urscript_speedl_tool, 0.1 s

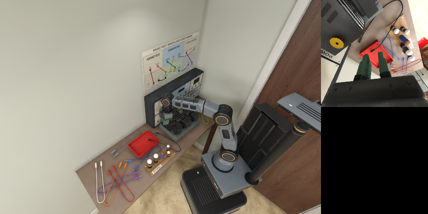R 40 832 742, -7 99 -10, 31 -7 -95, 20. Base. Camera 1039, 1 68 73, 100 -1 0

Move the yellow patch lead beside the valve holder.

speedl(in_tool([0.259, -0.084, -0.091, -0.06, 0.07, 0.89]), a=5)
rq_move(200)
set_base([0.000, 0.000, 0.00])
